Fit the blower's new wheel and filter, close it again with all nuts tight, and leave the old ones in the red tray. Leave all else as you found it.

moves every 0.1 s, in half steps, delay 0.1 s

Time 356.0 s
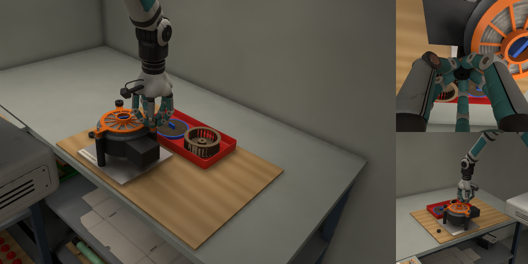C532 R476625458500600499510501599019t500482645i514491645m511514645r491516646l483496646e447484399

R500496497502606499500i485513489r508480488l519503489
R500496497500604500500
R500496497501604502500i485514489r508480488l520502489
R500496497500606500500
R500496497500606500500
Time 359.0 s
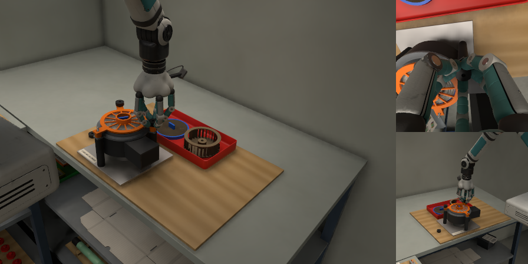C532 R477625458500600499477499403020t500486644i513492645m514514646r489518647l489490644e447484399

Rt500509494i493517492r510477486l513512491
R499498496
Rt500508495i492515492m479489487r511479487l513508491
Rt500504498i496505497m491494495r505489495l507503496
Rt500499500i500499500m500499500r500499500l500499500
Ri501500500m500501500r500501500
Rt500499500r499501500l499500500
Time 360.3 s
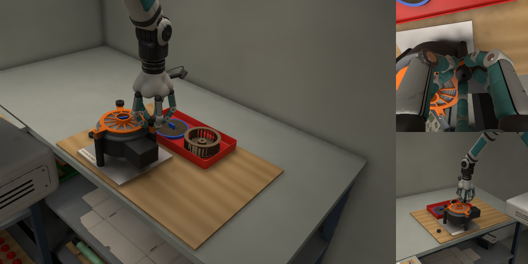C532 R476625458500600499476499403038t500476645i524491645m517522646r484523646l479489645e447484399

hold
Rr500499500
R500488497m499500500l498500500
R500474497
R493464500500492500500
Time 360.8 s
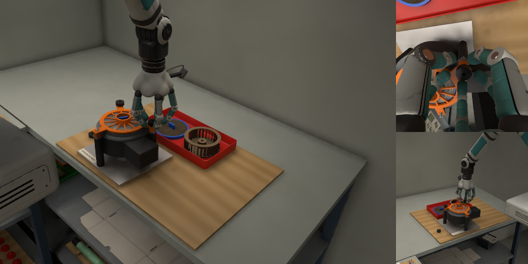C532 R476623458500600499476500403040t500473647i526491646m517523647r484523647l474491646e447484398

R482462506500478500500
R462470516501450502500
R442480526501420502500
R430490533500400500500
R425494537500394500500
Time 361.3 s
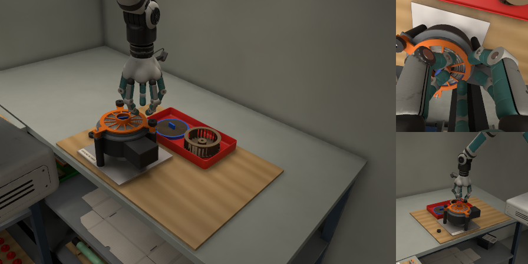C532 R465616464500600500531500405040t500473647i526491646m516523647r484523647l474491646e439480397

R422498536500392500500
R422498536501390502500
R422498536501390502500
R422498536500392500500
R424502535500392500500
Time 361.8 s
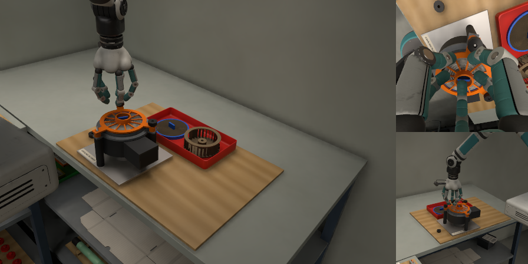C532 R443616475501600500597499477040t500472647i526491646m516523647r484523647l474491646e429482403

R424506535501392502500
R435518530500390503500
R447532523500390500500
R464554515500392500500
R479570509501392502500
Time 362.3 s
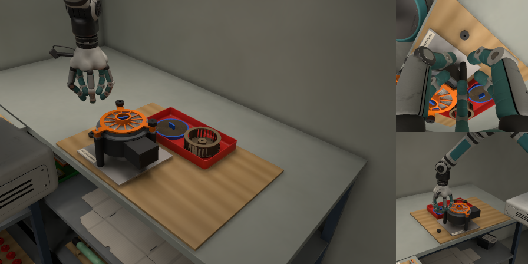C532 R427624483501600499570500571040t500472647i526491646m516523647r484523647l474491646e422489410

R490578503501396502500
R496578501501404502500
R496570498500430500500
R499554498500464500500
R499532498
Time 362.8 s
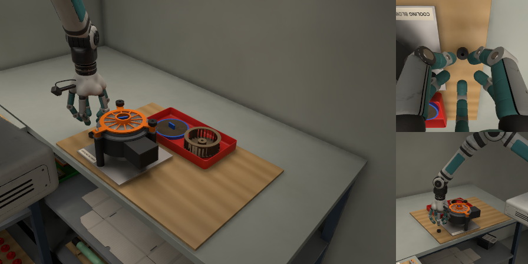C532 R425642484500600499507501600040t500472647i526491646m516523647r484523647l473491646e422500418

R500512497503498500500
hold
R500496497500500500500
hold
hold
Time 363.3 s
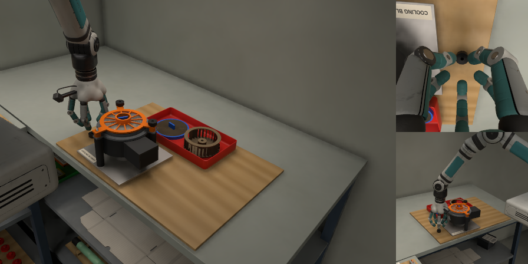C532 R425645484500600500505500600040t500472647i526491646m516523647r484523647l473491646e422503419

R500512497
R500534497
R500546497
R499544496
R499528496
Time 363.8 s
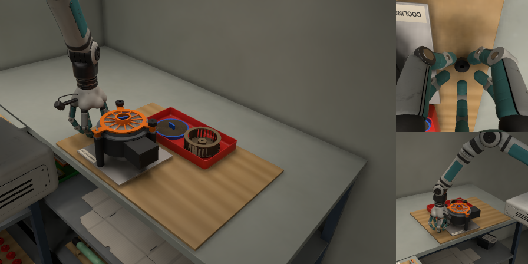C532 R425653484500600499505501600040t500472647i526491646m516523647r484523647l473491646e422508422

hold
hold
Rt500501500l499500500
Rt500504500i497501500m498497500r502497500l503501500
Rt500507500i494502500m496494500r504494500l506502500
Rt500507500i491503500m494491500r506492500l509503500
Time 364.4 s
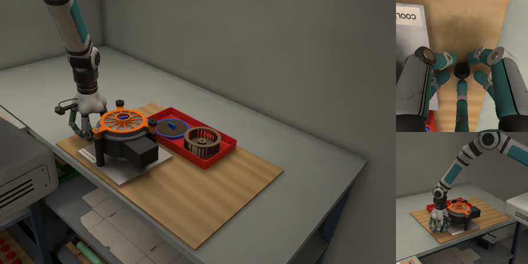C532 R425656484500600500505500600036t500475647i525492646m516522647r485521647l474491646e422510423

Rt500505500i494502500m497495500r503496500l509503500
Rt500505500i496502500m497495500r503495500l504502500
Rt500501499i499501499m499499499r501499499l500501499
Rt500504497i494502496m495494496r504494496l506502496
Rt500508495i488504493m492489492r508489492l512504493
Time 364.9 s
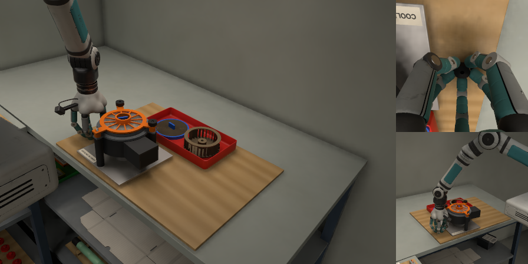C532 R425655484500600500505500600022t500481647i519494646m511515647r489516647l481494646e422510423

Rt500510495i486504493m491487492r509487492l514504493
Rm491488492
R500488497m491489493r509489493
R500474497r509490493
R502452499
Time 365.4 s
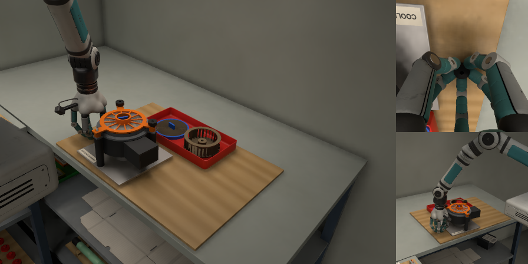C532 R425654484500600500505500600019t500482646i517494646m510514646r489514646l483494646e422509422

R502432499
R500420497500486500500
R500418497500466500500
R500418497500440500500
R502420496500414500500
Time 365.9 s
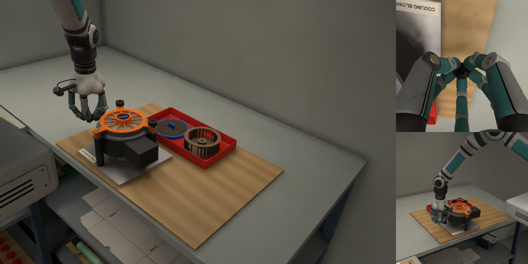C532 R425638484500600500493500600019t500482646i518494646m510514646r489514646l483494646e422498416

R505426486500400500500
R509434476500398500500l513502493
R517446462499400498500
R522462450499402498500
R525476441500404500500
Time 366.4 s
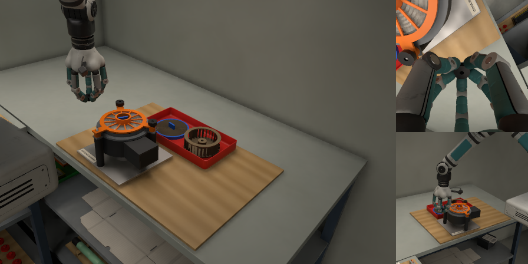C532 R427619479500600501419500558019t500482646i518494646m510514646r489514646l483494646e422485406

R528486434498404501500
R529490433500402500500
R529492433500402500500
R529492433499404498500
R529494433499404498500
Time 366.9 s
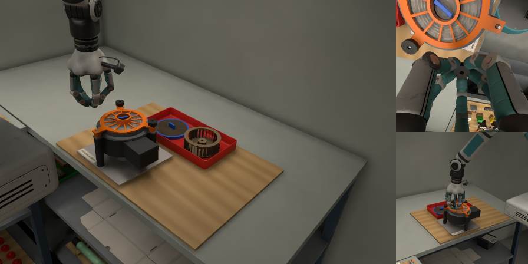C532 R435615461500600500407500463019t500482646i518494646m510514646r489514646l483494646e426474394

R528494434500404500500
R524494442500420500500i486503492
R519494453500440500500
R513496470499464498500
R506498485499486498500
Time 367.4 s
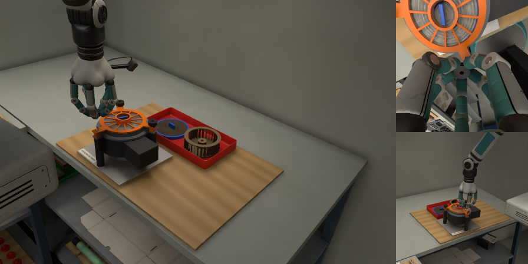C532 R441614447500600500451500413019t500482646i517494646m510514646r489514646l483494646e428470387

hold
hold
hold
R499502498
R499506498
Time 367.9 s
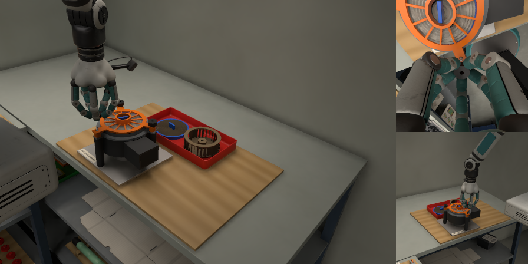C532 R442614445500600500456500410019t500482646i517494646m510514646r489514646l483494646e428469386

R498508497
R498510497
R498510497
R499510496l513501493
R500510497
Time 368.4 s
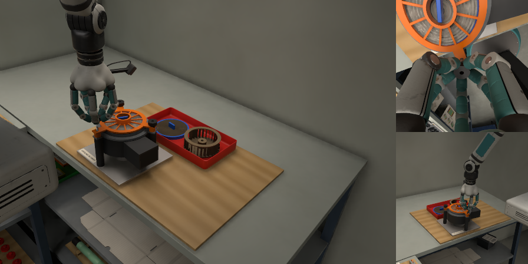C532 R441618445500600500456500410019t500482646i517494646m510514646r489514646l483494646e428471389

R500510497501500502500
R500508497
R500508497
R500508497
R500506497
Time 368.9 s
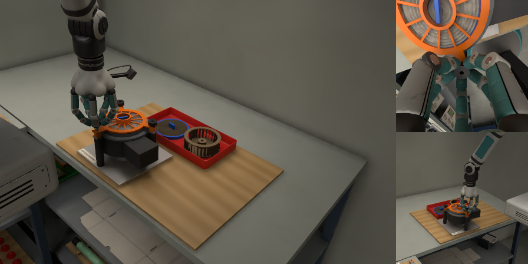C532 R441620445500600500456500410019t500482646i517494646m510514646r489514646l483493646e429472390

R500504497
R500504497
R500504497
R500504497
R500506497
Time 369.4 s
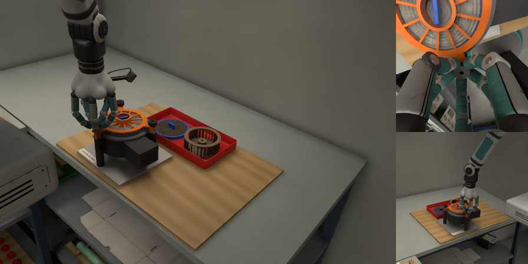C532 R441622445500600500456500410019t500482646i517494646m510514646r489514646l483493646e429473392

R500508497
R500506497
R500502497
hold
hold
R500500497500542500500
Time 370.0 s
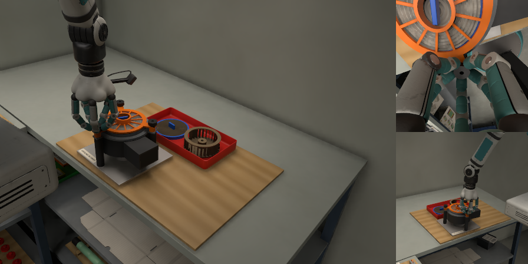C532 R441624445500600500456500410019t500482646i517494645m510514646r489514646l483493645e429474393

R500500497500586500500
R500500497500604500500
R500500497500606500500
R500500497500606500500
R500500497500606500500
